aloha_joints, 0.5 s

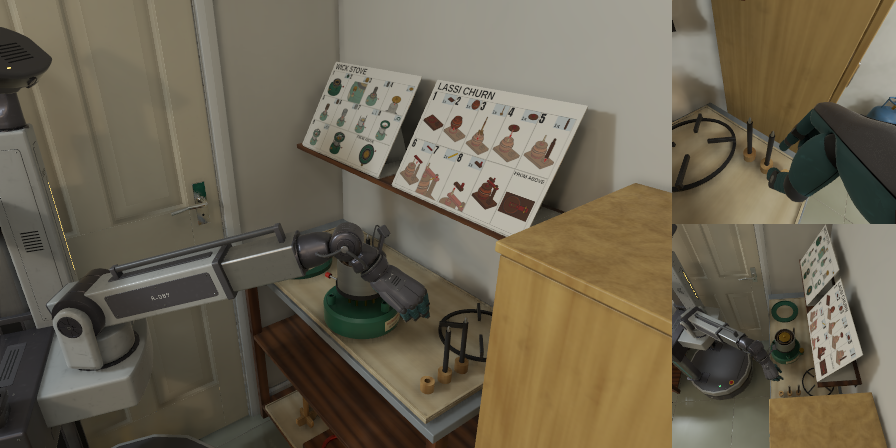R joints 23 106 141 -8 -61 50, 740 -294 195, 41 19 -89, 44 -90 1, 12, tips 15 26 122, 15 69 123, 7 37 86, -9 31 78, -18 32 70. Torso joints 496. Base. Camera 291 -1097 845, 28 86 -43, 95 -33 -3
[0.409, 1.847, 0.141, -0.140, -1.072, 0.874, 0.12, 0.015, 0.026, 0.122, 0.015, 0.069, 0.123, 0.007, 0.037, 0.086, -0.009, 0.031, 0.078, -0.018, 0.032, 0.070, 0.496, 0.000, 0.000, 0.000]

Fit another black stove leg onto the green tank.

[0.449, 1.785, 0.173, -0.200, -1.013, 0.957, 0.12, 0.015, 0.026, 0.122, 0.015, 0.069, 0.122, 0.007, 0.037, 0.086, -0.009, 0.031, 0.078, -0.018, 0.032, 0.070, 0.496, 0.000, 0.000, 0.000]
